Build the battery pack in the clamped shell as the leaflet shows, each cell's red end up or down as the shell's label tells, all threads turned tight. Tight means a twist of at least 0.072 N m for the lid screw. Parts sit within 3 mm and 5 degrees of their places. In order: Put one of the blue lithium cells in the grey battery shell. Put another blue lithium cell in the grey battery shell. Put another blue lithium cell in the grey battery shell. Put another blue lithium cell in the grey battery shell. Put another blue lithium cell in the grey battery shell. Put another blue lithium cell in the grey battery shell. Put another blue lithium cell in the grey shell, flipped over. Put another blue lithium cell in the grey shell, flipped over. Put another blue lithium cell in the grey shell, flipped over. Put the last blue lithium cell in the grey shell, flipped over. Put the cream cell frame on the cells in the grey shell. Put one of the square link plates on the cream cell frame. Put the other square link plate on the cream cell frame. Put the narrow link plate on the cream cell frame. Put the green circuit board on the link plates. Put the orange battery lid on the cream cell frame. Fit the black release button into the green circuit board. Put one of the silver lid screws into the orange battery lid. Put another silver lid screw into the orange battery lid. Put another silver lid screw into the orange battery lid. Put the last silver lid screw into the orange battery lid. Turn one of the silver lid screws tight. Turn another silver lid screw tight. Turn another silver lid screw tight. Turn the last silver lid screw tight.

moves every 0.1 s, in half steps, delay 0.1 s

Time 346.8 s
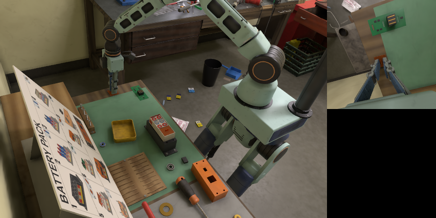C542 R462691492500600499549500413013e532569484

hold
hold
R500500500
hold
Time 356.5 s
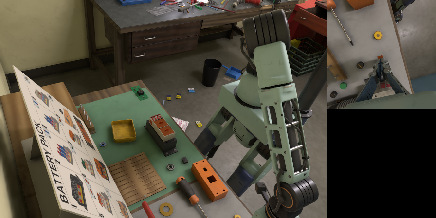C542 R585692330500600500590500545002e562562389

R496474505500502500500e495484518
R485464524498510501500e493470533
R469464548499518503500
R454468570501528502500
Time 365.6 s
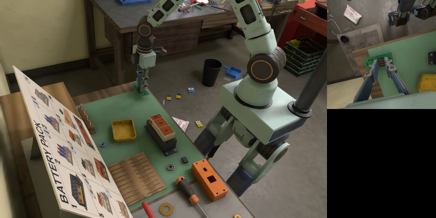C542 R495679489499600500551501414021e555543478

R529468412
R533472410
R533474407
R533474407
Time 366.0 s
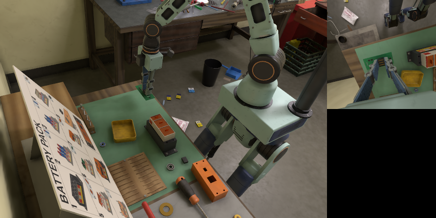C542 R502672471499600501551501414021e562536467

R531472407
R532472409
R533474407
R533474407498500501500
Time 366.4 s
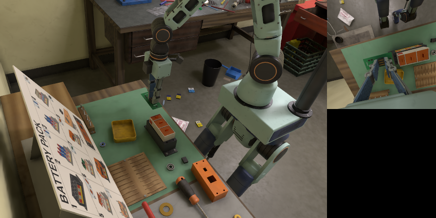C542 R510666451499600501551501414021e570531457

R532474406
R532476409
R529496422
R522516438
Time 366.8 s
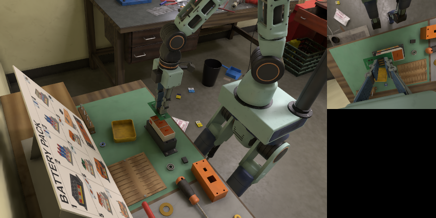C542 R517661431498600501551502414021e576529450

R511526465e475508502
R505526485
hold
R500504500
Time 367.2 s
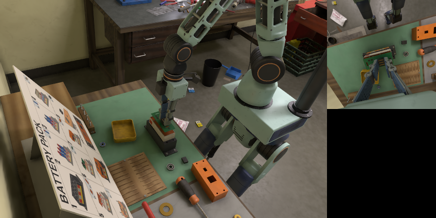C542 R519666425499600501551501414021e572530451

R500500500
hold
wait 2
R501502502
R501506502
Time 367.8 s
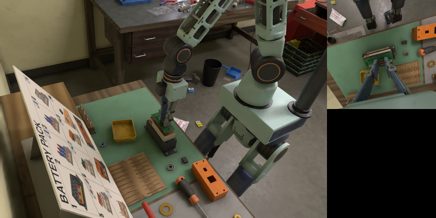C542 R519666425499600501551501414021e572530451

R501508502
R498510501
R500510500
R500510500
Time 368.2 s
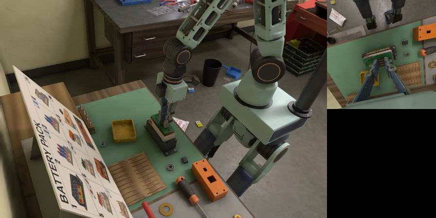C542 R519668425499600500551501414021e570531451

R500510500
R500508500
R500504500
R500502500
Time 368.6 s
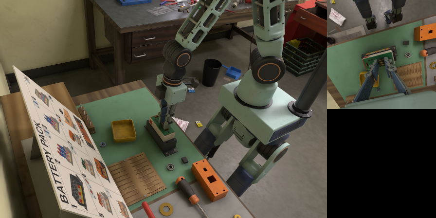C542 R519670425499600500551501414021e569532451

hold
hold
R500502500500500500510
R500502500500500500509
hold
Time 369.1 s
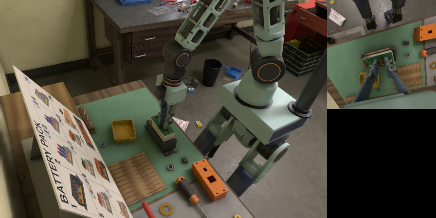C542 R519670425499600500551501414030e568532451

hold
hold
hold
R500488500
R502474499500502500538
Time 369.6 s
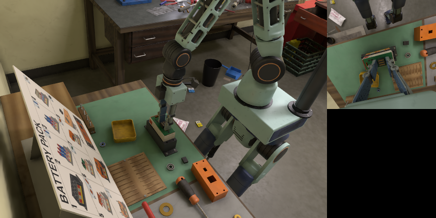C542 R519670425499600500551501414030e569531451

R511466488500512500500
R523470473500524500500
R536490453500542500500
R551510439499558498500
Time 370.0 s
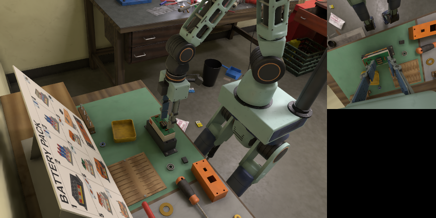C542 R523664422498600501539501408055e576529448

R561524428499568498500
R565526423497574499500
R568526421497576499500
R567524419496576498500
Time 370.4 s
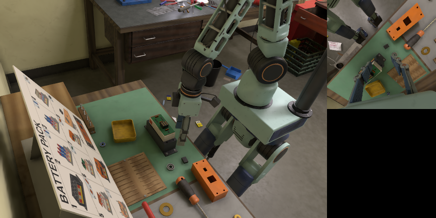C542 R536668406499600501488501401068e577529441

R566526422498576497500
R566526422498578497500
R562524427497572499500
R558522432497566499500
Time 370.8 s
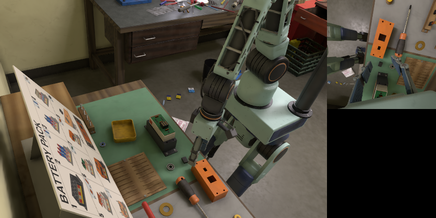C542 R550674390500600501437501422068e576532430

R547518444497554499500e499512461
R538514455497544499500
R524510471499530498500
R515506483499518498500
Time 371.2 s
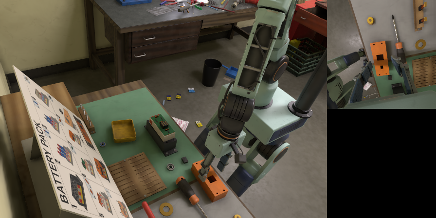C542 R560677379499600500413500451068e576534422

R506502491
hold
R500500500
hold
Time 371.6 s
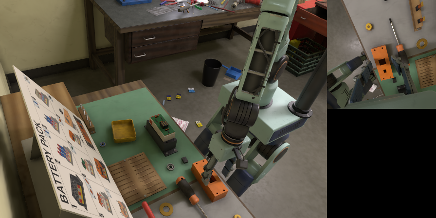C542 R561678377500600500410500456068e577534421

hold
R498508504
R497518507
R497528507
R498534504
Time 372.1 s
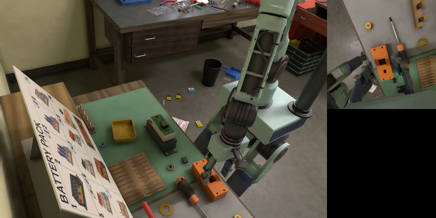C542 R561680378500600500410500456068e575535420

R499532503
R501524502
hold
R500504500
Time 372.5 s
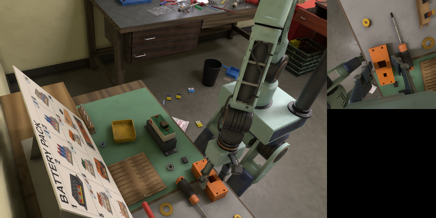C542 R561687378500600500410500456068e572538415

hold
R500500500500500500476
hold
hold
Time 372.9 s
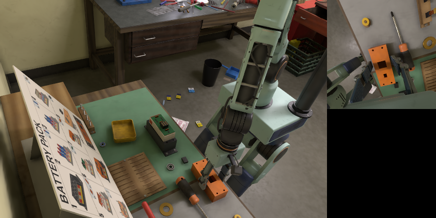C542 R561687378500600500410500456057e572538415

hold
hold
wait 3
R500488500
R498472501
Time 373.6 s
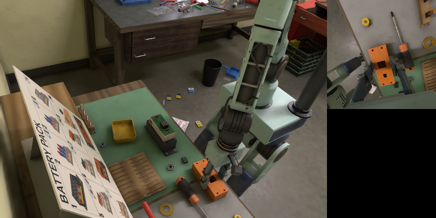C542 R561687378500600500410500456053e572538415

R494446506
R486426516
R472422534501498502500
R459432550500496504500
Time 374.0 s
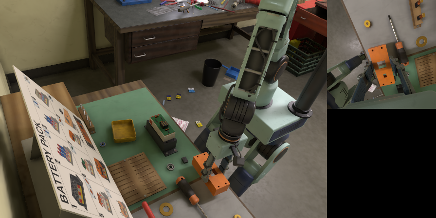C542 R558674381499600500410499455053e580531428

R445448563
R438462573502498503500
R435470580503496505500
R433472581502496506500
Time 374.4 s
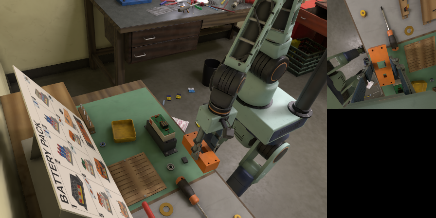C542 R546663395497600499412497453053e587527439

R433472581502496506500
R432474579502498506500
R434474578502498506500
R437478576502496506500
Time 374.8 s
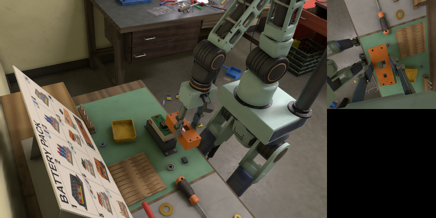C542 R532658412494600499413494451053e590526445

R446500568
R457524551502498503500
R473534529
R490528511502500503500
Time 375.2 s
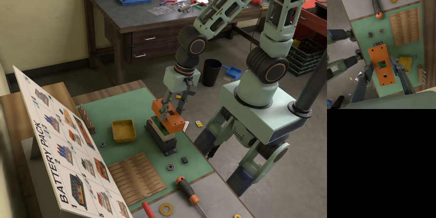C542 R521659424492600499414492449053e585527445

R500516500
hold
hold
hold
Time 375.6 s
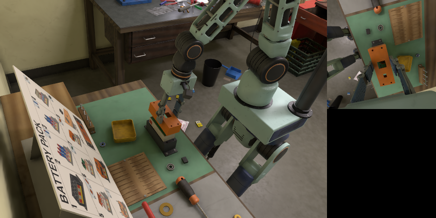C542 R521662425490600499414491449053e583527444

R500504500
R500510500
R500514500
R499516498
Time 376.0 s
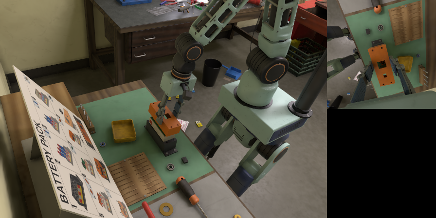C542 R521664425490600499414491449053e582528444

R499514498498500501500
R499512498
R497506502
R492502503501500497500
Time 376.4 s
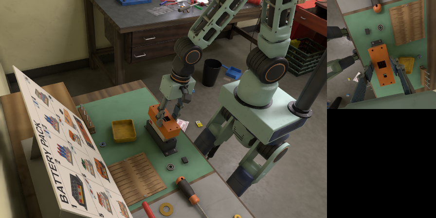C542 R521667424490599499414491449053e579529443

R489504502501500487500
R490508499503500482500
R494510499501500487500
R499510498
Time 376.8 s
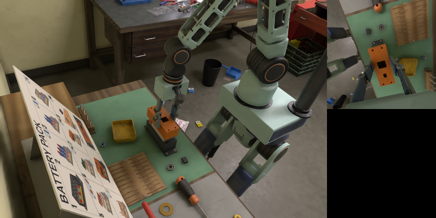C542 R519668424501600500414501449053e572531442

R502506499
hold
hold
R503506501
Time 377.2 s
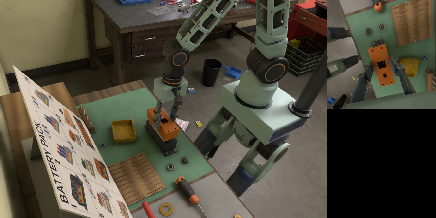C542 R519669424500600500414500449053e572531442

R503516501
R502520499
R500518500
R500516500
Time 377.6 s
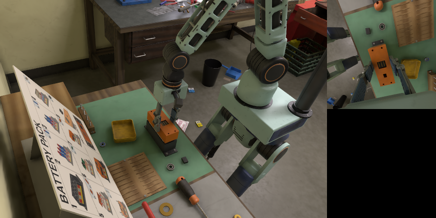C542 R520673424500600500414500449053e569532441

R500512500
hold
hold
R500504500500500500511
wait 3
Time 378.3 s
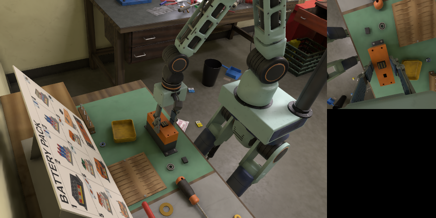C542 R520674424500600500414500449053e567533441

hold
hold
hold
hold
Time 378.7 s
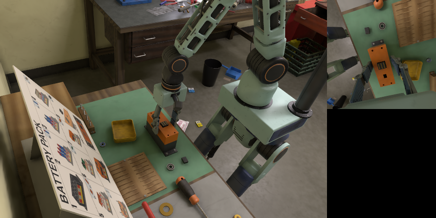C542 R520674424500600500414500449064e567533440

hold
hold
R500490500
R503478498500500500464
R511466488500502500500
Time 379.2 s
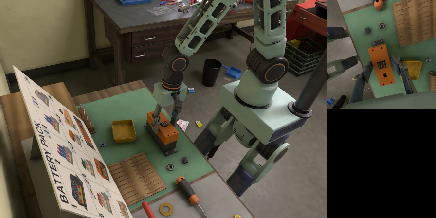C542 R520672424500600500414500449064e569532441

R523460476500504500500
R542470454502508499500
R559484436500510500500
R566498429500512500500
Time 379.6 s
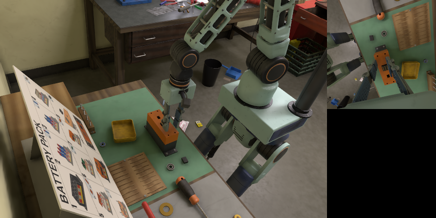C542 R528666415500600500411500454029e579529440

R561510432499512498500
R552536443499510498500
R540562455499508498500e459518465
R524574475e442524461
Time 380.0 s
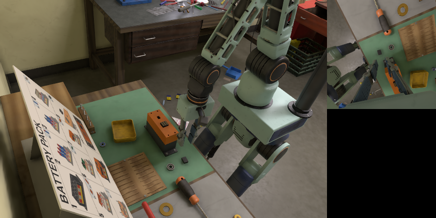C542 R540673403500600501408500461028e577530434

R510570489e442528461
R503552498e457522470
R501532502e475514483
R499514503e488506493
